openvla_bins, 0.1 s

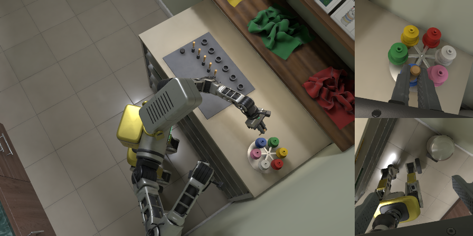R 86 258 1174, -1 33 95, -23 92 -32, 110. L 458 65 1510, 56 65 52, -62 74 -26, 12. Base. Camera 1666, 1 -32 -95

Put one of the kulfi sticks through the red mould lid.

128 128 128 128 128 128 255 141 142 124 128 128 132 1 128 128 128
